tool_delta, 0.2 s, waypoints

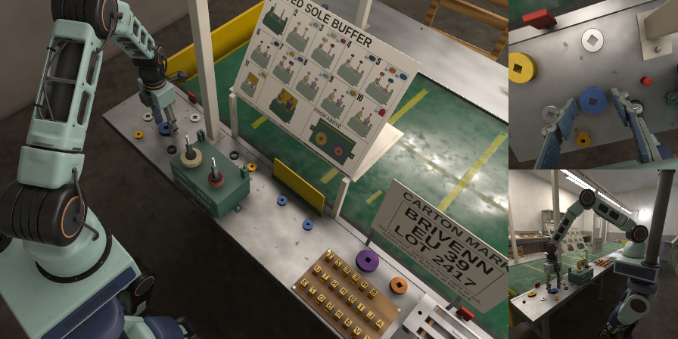R -277 1030 880, 0 100 1, 71 1 -71, 63. Base. Camera 1060, 0 82 57, 100 0 0

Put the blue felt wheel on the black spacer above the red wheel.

R500500505500500500500 B500500500
